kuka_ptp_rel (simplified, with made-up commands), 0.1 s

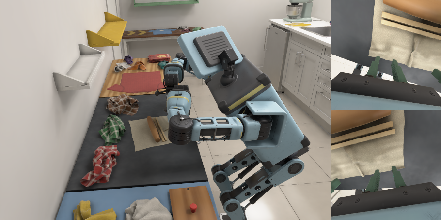R joints 142 49 -98 128 101 -87 67, 413 -190 850, 0 -1 -100, 18 -98 1, 34. L joints 130 10 -84 113 -84 95 -66, 381 -23 848, 0 0 -100, 20 -98 0, 34. Torso joints 265. Base. Camera 517 1195 1600, -4 -88 -46, -100 7 -4

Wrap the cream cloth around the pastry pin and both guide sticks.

; hold
